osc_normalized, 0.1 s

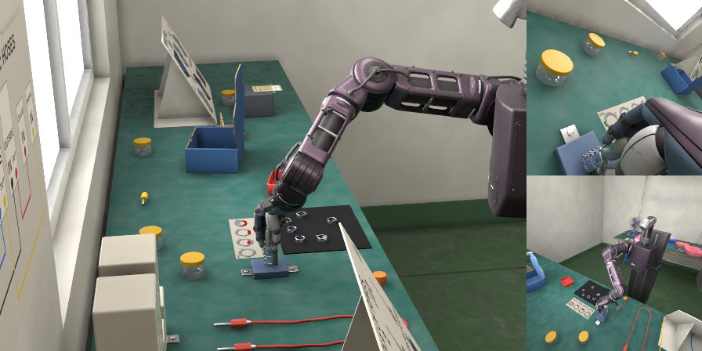R 551 58 64, 0 0 -100, 67 -75 0, 15, tips 12 24 105, 20 52 106, 5 52 105, -8 36 49, -18 34 45. Base. Camera 332 1583 819, 14 -92 -37, -99 -14 -2

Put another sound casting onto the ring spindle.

[0.000, 0.000, 0.000, 0.000, 0.000, 0.000, 0.99, 0.009, 0.001, 0.004, 0.000, 0.000, 0.000, 0.000, 0.000, 0.000, 0.000, 0.000, 0.000, 0.000, 0.000, 0.000, 0.000, 0.000, 0.000]
